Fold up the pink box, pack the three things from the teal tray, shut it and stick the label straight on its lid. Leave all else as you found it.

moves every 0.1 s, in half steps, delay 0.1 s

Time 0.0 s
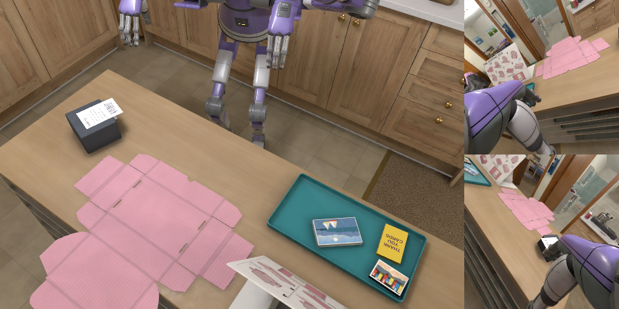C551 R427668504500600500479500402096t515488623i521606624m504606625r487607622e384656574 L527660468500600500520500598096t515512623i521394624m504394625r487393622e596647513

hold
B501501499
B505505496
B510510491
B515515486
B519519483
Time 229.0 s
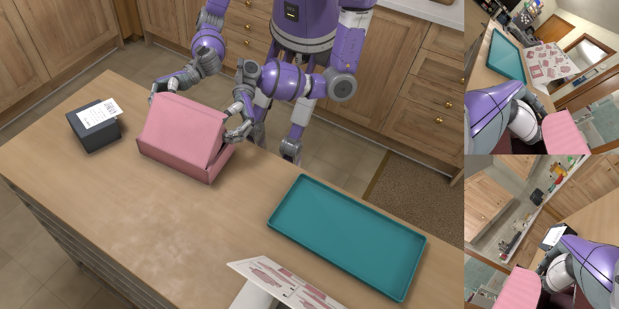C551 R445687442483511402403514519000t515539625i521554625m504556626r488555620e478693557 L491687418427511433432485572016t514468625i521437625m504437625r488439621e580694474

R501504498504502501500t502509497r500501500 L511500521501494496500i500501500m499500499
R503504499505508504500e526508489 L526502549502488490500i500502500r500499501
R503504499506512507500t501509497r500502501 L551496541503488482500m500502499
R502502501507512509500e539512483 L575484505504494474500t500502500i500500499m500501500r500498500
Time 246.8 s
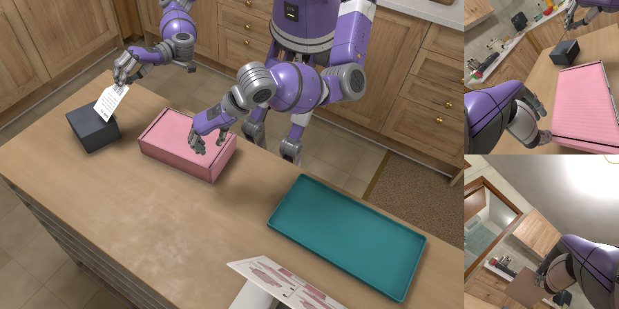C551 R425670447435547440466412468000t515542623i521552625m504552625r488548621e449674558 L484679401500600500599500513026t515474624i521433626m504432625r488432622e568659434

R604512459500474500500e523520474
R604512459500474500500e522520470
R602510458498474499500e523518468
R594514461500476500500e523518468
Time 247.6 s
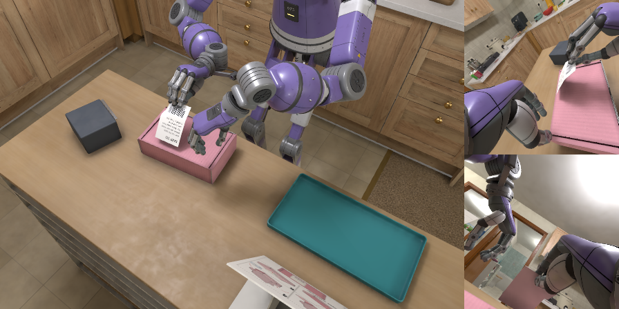C551 R464674431457546422478411459000t515542623i521552625m504552625r488548621e458681547 L484679401500600500599500513026t515474624i521433626m504432625r488432622e568659434

R500498500
hold
R499504502
R502526505
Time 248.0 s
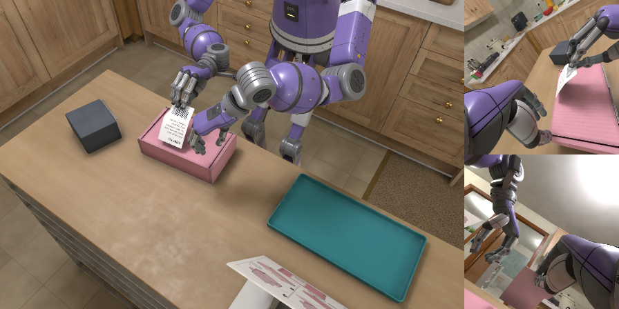C551 R465674430458547422479412459000t515542623i521552625m504552625r488548621e458682546 L484679401500600500599500513026t515474624i521433626m504432625r488432622e568659433

R506550511
R510558519
R512556524e512510524
R509550521
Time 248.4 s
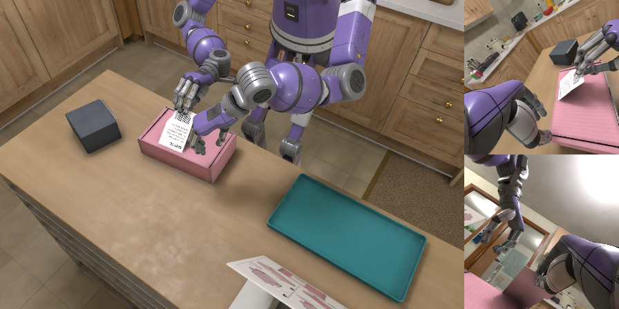C551 R466682432458547422478412459000t515542623i521552625m504552625r488548621e461684550 L484679401500600500599500513026t515474624i521433626m504432625r488432622e568659434

R508544514
R504528506
hold
hold
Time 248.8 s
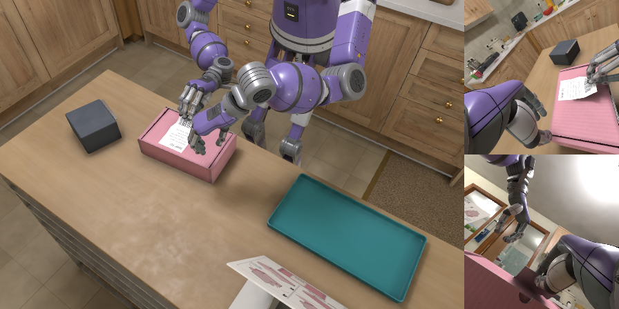C551 R467691436458546422479411459000t515542623i521552625m504552625r488548621e463685553 L484679401500600500599500513026t515474624i521433626m504432625r488432622e568659434

hold
L479508515501498498500
L456514530501496496500
L437520542502494494500
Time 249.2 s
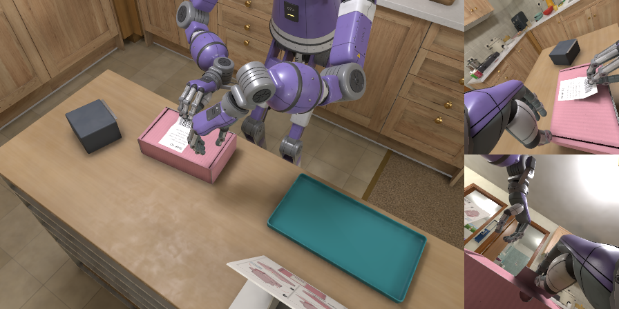C551 R468691436458547422479412459000t515542623i521552625m504552625r488548621e463685553 L483680402501600500599499513026t515474624i521433626m504432625r488432622e567659434

Rt501512496 L428522547501494492500
L425524548501494492500
L428524547501494492500
L434522543500494494500
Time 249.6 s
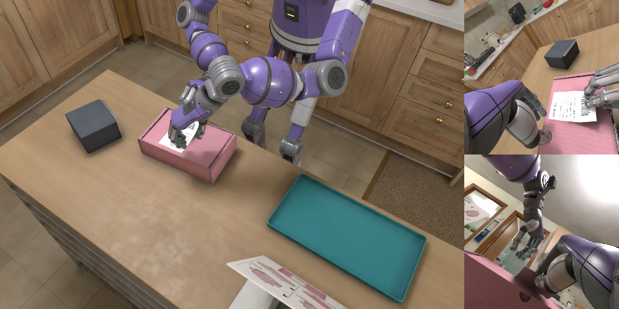C551 R468691436458547422478412459000t515542623i521552625m504552625r488548621e463685553 L469685411506600502598494517026t515474624i521433626m504432625r488432622e555658438

L449520532500494496500
L471528519
L491536507
L500538500500500500500
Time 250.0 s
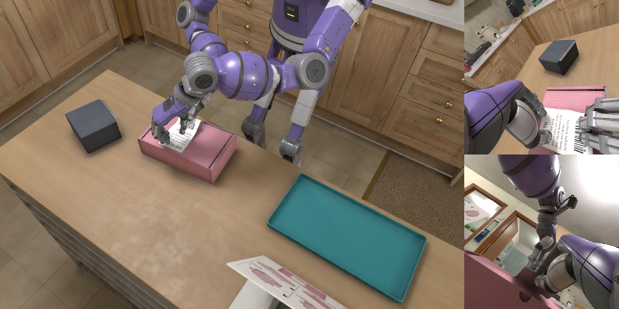C551 R468691436458547422478412459000t515542624i521552626m504552625r488548621e463685553 L458690419510599502597490521026t515474624i521433626m504432625r488432622e545657443

L501532498
L500518500
Rm500495498r500498499 L502512501i500499500
Rr500499500
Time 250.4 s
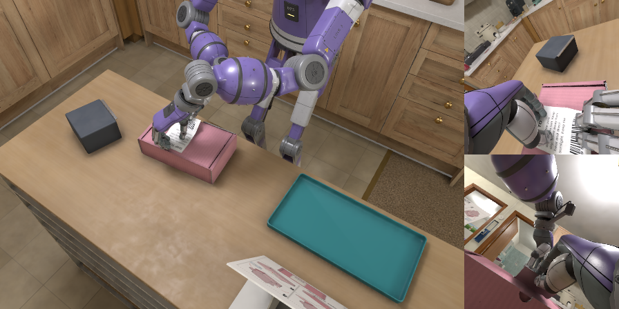C551 R468691436458547422479412459000t515542624i521552626m504552625r488548621e463685553 L458695419509600502597490521025t515474624i521434625m504432625r488432622e545659444

Li500498500
Rt501509497i500492497m500496498 Li500497501
Rt500503499i500497499m500499499
Rt500499500i500501500m500501500r500501500
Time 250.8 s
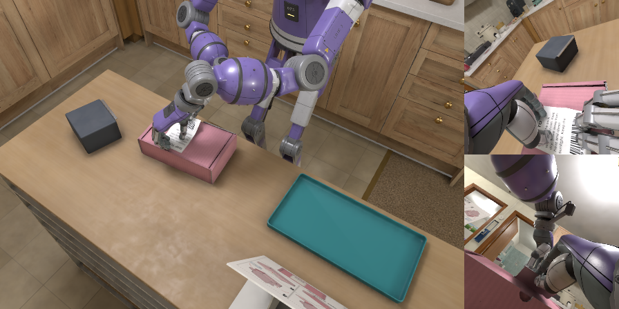C551 R468691436458547422479412459000t515542624i521552626m504552625r488548621e463685553 L458695419509600502597491521025t515473624i521434625m504433625r488432622e545659444

Rt500499500i499501500m500502500r500502500 Li501496501
Rt500498500i500502500m500502500r500503500
Rt500497500i500503500m500503500r500503500
Rt500493500i500507500m500506500r500507500 Li500495501
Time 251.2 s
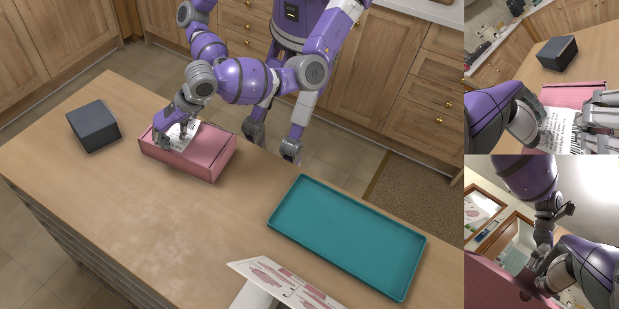C551 R468691436458547422478412459000t515540624i521554626m504554625r488550621e463685553 L458695419509600502597491521025t515473624i521434625m504433625r488432622e546659444

Rt500492500r500508500
Rt500492501r500508500 Li500495502
Rr500505501 Lm500500501
Rt500496501 Li501494502
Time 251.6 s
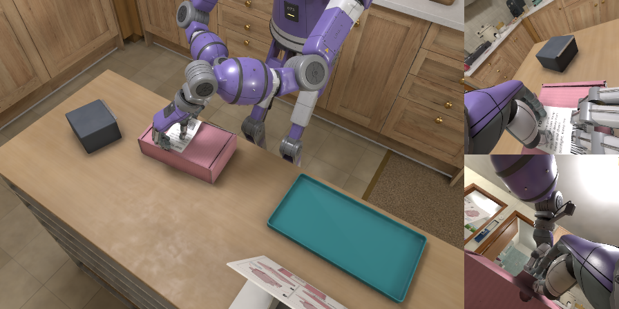C551 R468691436458547422478412459013t515532624i521560626m504560625r488558621e463685553 L458695419509600502597491521025t515473624i521434625m504433625r488432622e546659444

Rt500498500
Rt500499500r500501500
Rt500501500
Li501493501
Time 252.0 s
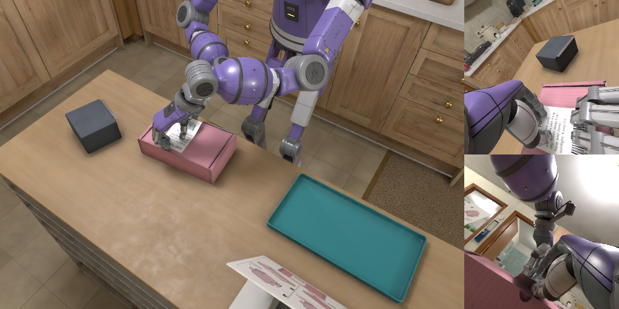C551 R468691436458547422478412459017t515529625i521561626m504560625r488561622e463685553 L458695419509600502597491521025t515473624i521434625m504433626r488432622e546659444

Rt500502500
Rt500502500
R499500497 Li500493501
Rt500502500 Li500493501
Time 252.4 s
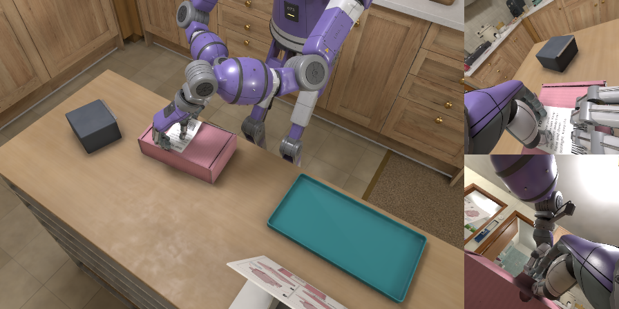C551 R468691436458547422478412459015t515530625i521561626m504560625r488561622e463685553 L458695419509600502597491521025t515473624i521434625m504433626r488432622e546659444

hold
R498500499t501501499 Li500493501
hold
Lm500499500
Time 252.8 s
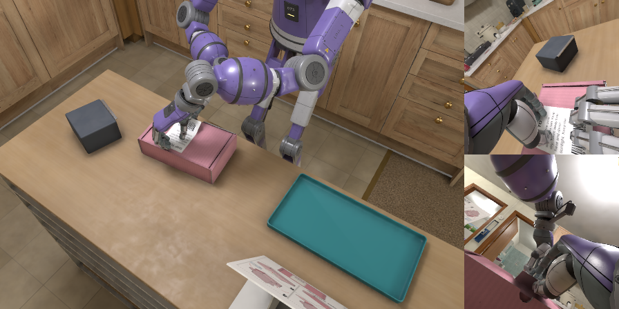C551 R468691435458547422478412459013t515532624i521561626m504560625r488561622e463685553 L458695419509600502597491521026t515473624i521433625m504433625r488432622e546659444

hold
hold
hold
R499500502t500500501
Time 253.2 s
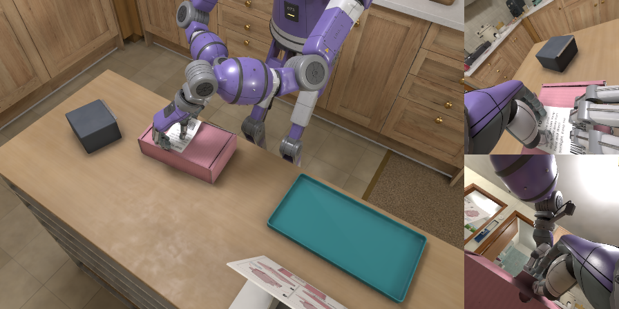C551 R467691435458547422478411459013t515532624i521561626m504560625r488561622e463685553 L458695419509600502597491521026t515473624i521432625m504433625r488432622e546659444

R500498504
R502498505 Li500494502
R504496506
R504496506
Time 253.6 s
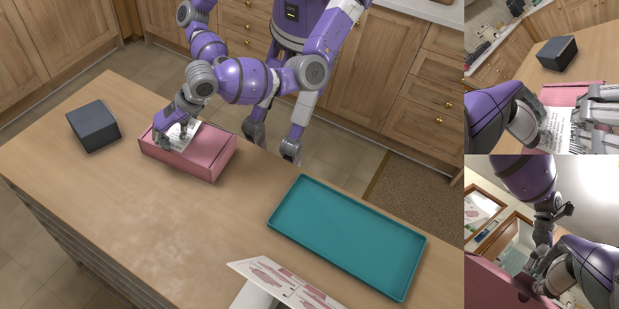C551 R468691436458547422478412459014t516532625i521561626m504560625r488561622e462685553 L458695419509600502597491521026t515473624i521433625m504433625r488432622e546659444

R505496508
R507498509 Lm500501500
R507498509t499501499 Li500492501
R507498509
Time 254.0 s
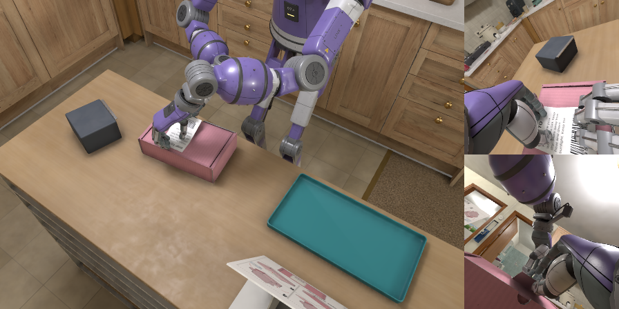C551 R468690437458546422478411459014t515531625i521561626m504560625r488561622e462685554 L458695419509600502597491521025t515473624i521434626m504432625r488432622e546659444

R506496511 Li500492501
R508496514t501501499
R509498516
R510498519
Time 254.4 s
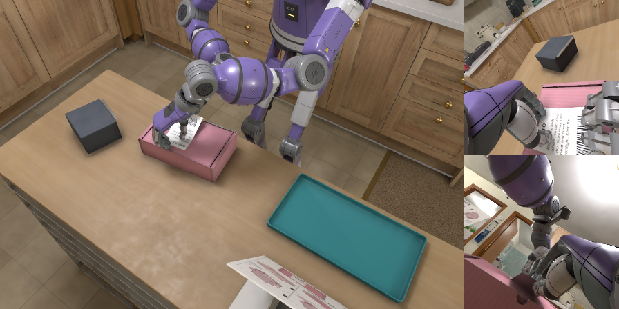C551 R469689439458547422478411459014t514531624i521561626m504560625r488561622e463685556 L458695419509600502597491521026t515473624i521432626m504433625r488432622e546659444

R510498519t500501501
R506500511 Li500495501
Li500496501
hold
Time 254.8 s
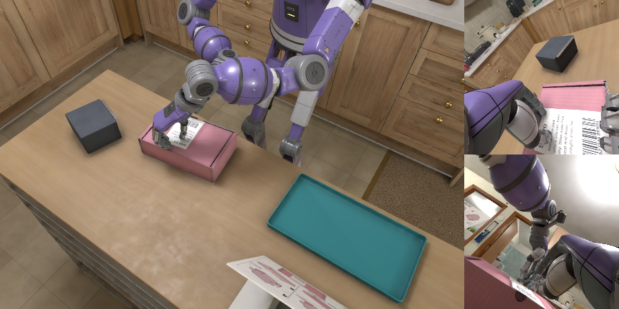C551 R471689443458547422478412459013t515533625i521561626m504560625r488561622e463686559 L458695419509600502597491521026t515473624i521431626m504433625r488432622e546659444

hold
R505496521t500495500i500504500m500505500r500505500e492494516 Li500496501
R502492544t500490500i500510500m500511500r500510500e486488535 L504508500i500497501
R478488556t500485500i500515500m500515500r500513500e473474552 L507490505499490497500
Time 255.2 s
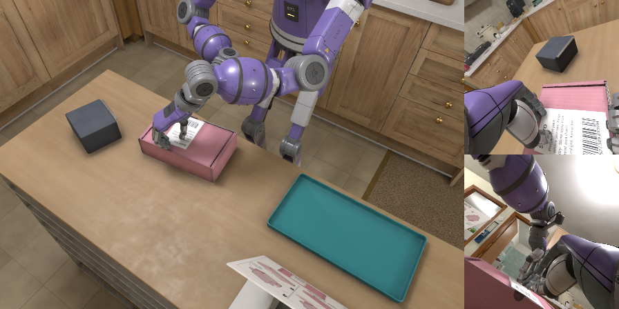C551 R472688446458547422479412459017t515531625i521563626m504563625r488564622e462685560 L458695419509600502597491521026t515473624i521431626m504433625r488432622e546659444

R450486556t500483500i500517500m500516500r500512500e462460558 L510472513500478500500
R437486551t500482500i500517500m500517500r500514500e459452557 L510470519499472504500i500501500
R441490548t500482500i500517500m500517500r500516500e463452552 L512486524498470506500i500504499
R454490536t500485500i500514500m500515500r500517500 L513498527496468505500
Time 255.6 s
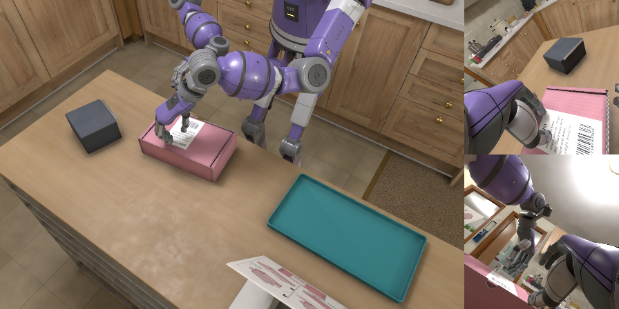C551 R462686457458547422479412459059t515510625i521584626m504584625r488581622e455678571 L459690422507600503593493536027t515473624i521429626m504433625r488432622e548661444

R470494523t500491499r500512500 L515502527496466505500
R485498511 L515502527498466506500
L515502527498466506500e510522513
L512508524497470503500
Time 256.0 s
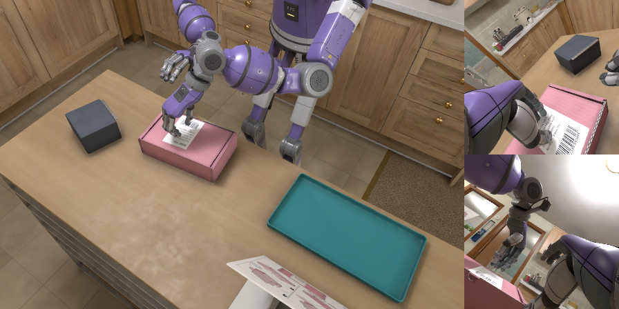C551 R457685461458547422478412459082t515498624i521595626m503596625r488596622e451672577 L462690427502600502582497557026t515473624i521432626m504433625r488432622e551668447

L511520521497474503500
L506528511499486502500
L502532505499496502500
L502522501494500504500
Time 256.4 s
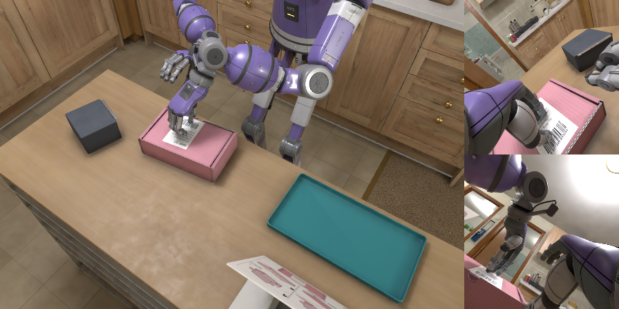C551 R457685461458547422478412459083t515498624i521595626m503596625r488596622e451672577 L464694431500600500572500569026t515473624i521432626m504433625r488432622e553672450

L504512501489500511500
L504506501485500516500m500499500
L504504501485500518500
L502506501489500511500
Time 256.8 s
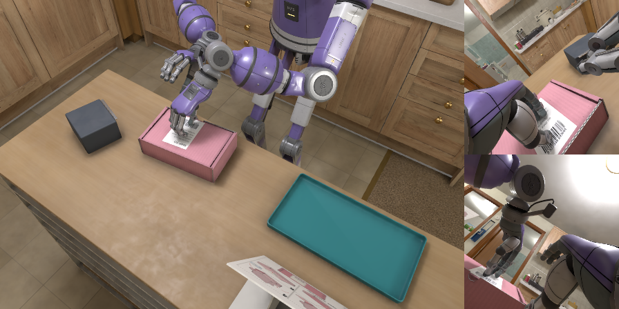C551 R457684461458547422479411459083t515498624i521595626m503596625r488596622e451672577 L464695431491599492572512568026t515474624i521432626m504433625r488432622e557675452

R498500499 L502502501t500503501i500497500m500497500r500497500
L501476498501500496500t500510501i500491500m500491500r500491500
L507446494505502491500t500506501i500497500m500498500r500497500
L532432483508506490500t500507500i500495500m500495500r500495500
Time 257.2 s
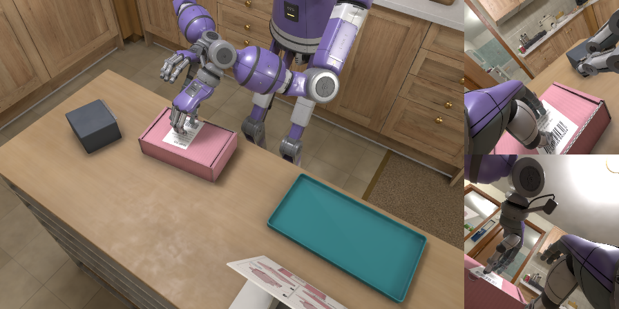C551 R457685461458547422478412459083t515498624i521595626m504596625r488596622e451672577 L465692431489599490572515568037t515479625i521427626m504427625r488426622e558676452

L565442471507508492500t500509500i500492500m500492500r500492500
L587460463507510494500t500513500i500486500m500485500r500486500e562486457
L595470460505512493500t500516500i500483500m500483500r500484500e575486461
L598474458505512493500t500514500i500486500m500485500r500485500
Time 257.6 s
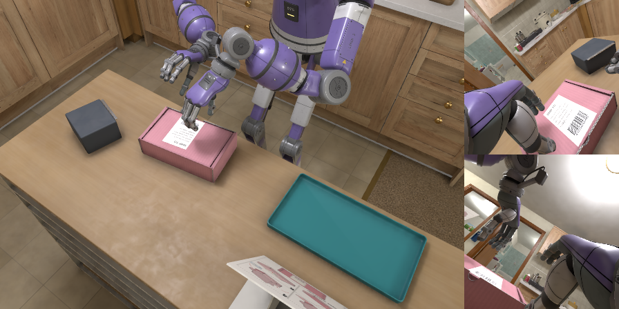C551 R457685461458547422478412459083t515498624i521595626m504596625r488596622e451672577 L479681425494600495576507564060t515491625i521416626m504416626r488415622e563672445

L595472460505512493500
L595476460505510493500t500504499
L590476462504510495500m500499500
L569482471504508495500
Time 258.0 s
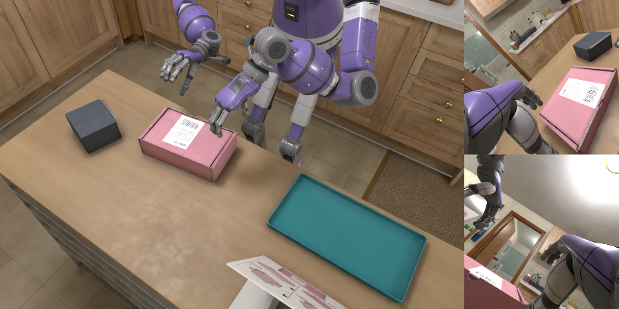C551 R457685461458547422478412459083t515498624i521595626m504596625r488596622e451672577 L498676417498600498581503558082t515502625i521405626m504404626r488403622e580669439

L548486480503506497500
L523494492
L508498497501500498500
hold
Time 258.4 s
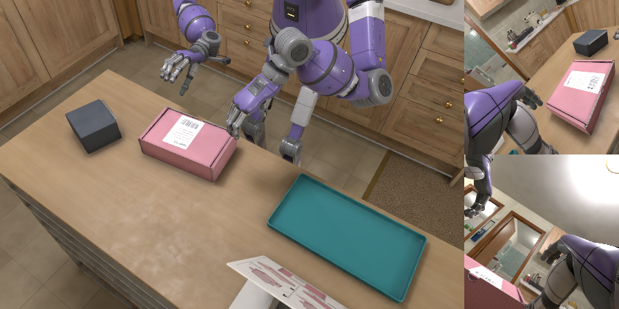C551 R457685461458547422479412459083t515498624i521595626m504596625r488596622e451672577 L507673413499600500584500555083t515502624i521405626m504404626r488403622e589667437

hold
L468510500503494497500t500496501i500501500m500502500r500502500
L435518501505488493500t500491501i500507500m500508500r500508500
L409522501507484492500t500488500i500510500m500512500r500511500
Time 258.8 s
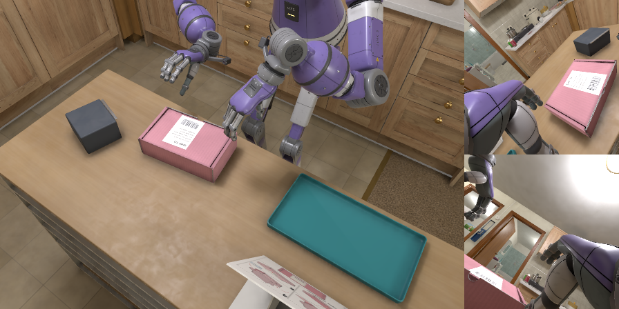C551 R457684461458547422479411459083t515498624i521595626m504596625r488596622e451672577 L503674413501600502582498557080t515500625i521406626m504405626r488405622e586667437

L399524501508482490500i500510500m500511500r500510500
L394526502508480490500t500498500i500501500m500501500r500504500
L393526499508480490500t500501500i500500499m500502500
L392526501507480492500t500499500i500501500r500501500e400454509
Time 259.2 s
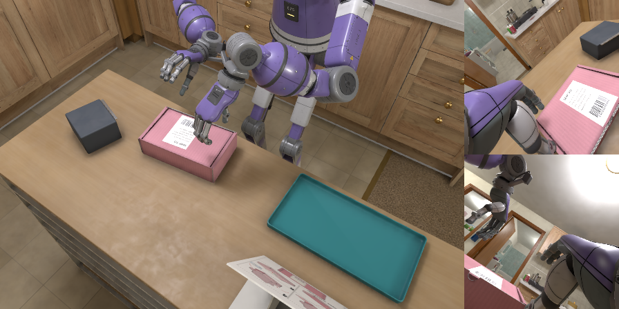C551 R457684461458547422478412459083t515498624i521595626m504596625r488596622e451672577 L483680414508599509573488567061t515491625i521414626m504415626r488415622e565664438

L395526500507480492500t501490499i500506500m500505499e405446513
L400528498507480492500t500498500i500503500m500501500
L405534502507482492500t500495500i500504500m500503500r500502500e402440537
L435546503506488496500t500502500i500501500m500501500e439454526
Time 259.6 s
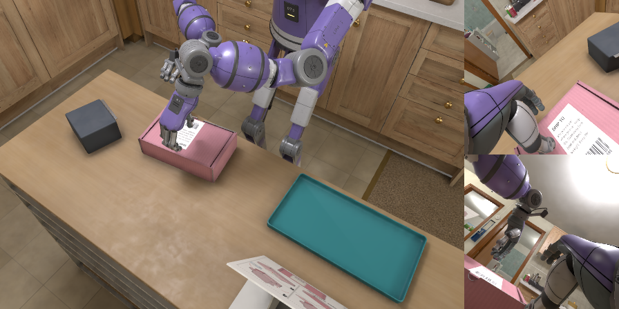C551 R457685461458547422478412459083t515498624i521595626m504596625r488596622e451672577 L462685414514598517562478575053t515486624i521418625m504418625r488416622e543653442

L466554500503492499500e472476513
L490550498i500499500m500499500e495496502
L498534499t500501500i500500499m500501500r500502500e503504499
L503524499t500499500i500501500m500501500
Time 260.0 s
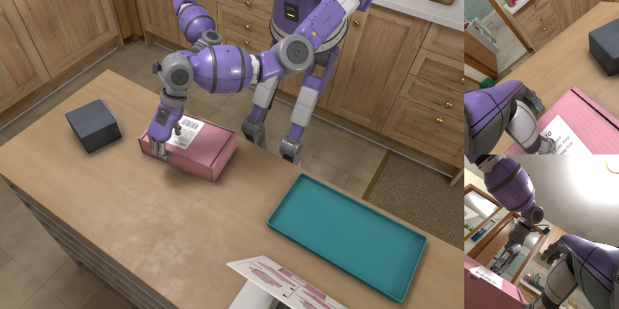C551 R457684461458547422478412459083t515498624i521595626m504596625r488596622e451672577 L455695415515597519558476578053t515487624i521419625m504419625r488418622e534647445

L502518501t500499500
L500508500
L499504502t500498500i500502500m500502500r500502500
L500502500t500495500i500503500m500501500
L501502498503500499500t501489499i500506499m500503499r500504500
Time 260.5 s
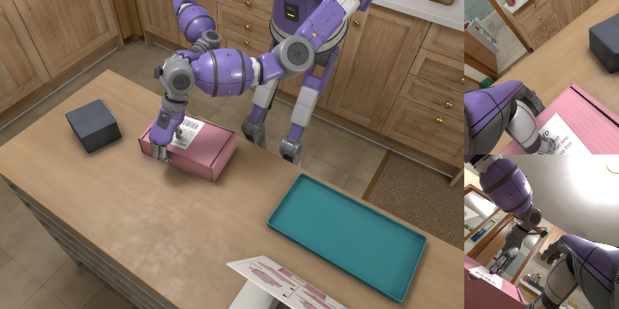C551 R457684461458547422478412459083t515498624i521595626m504596625r488596622e451672577 L455698415514597519558476578051t515487624i521421625m504420625r488420622e535648445

L499502497t501482498i500509499m500505499e494486498
L498502495503500497500t501478496i500510498m500506499r500505500e494482498
Le494484498
L500506496503500497500t501485497i500510499m500506500r500507500
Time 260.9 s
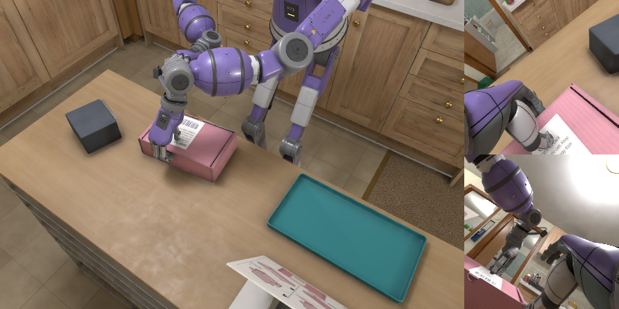C551 R457684461458547422479411459083t515498624i521595626m504596625r488596622e451672577 L455697414515597521558474578035t515476624i521426625m504426624r488424622e534645445

Lt500506501i500499501m500499501r500500499
Lt500511502m500498501r500498500
Lt499513502r500497500
Lt499510501
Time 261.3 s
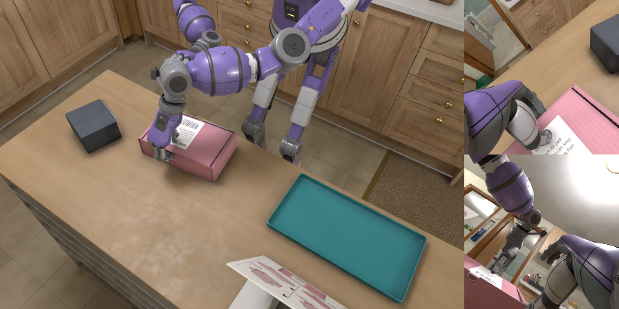C551 R457685461458547422478412459083t515498624i521595626m504596625r488596622e451672577 L455697414517596523557472577034t515476624i521427626m504427625r488427621e532643446

hold
Lt500502501
L500502500t500497500i500501500r500501500
L500506500t501492499i500504499m500501500
L500510500t501483497i500508498m500504499r500502500e504498495
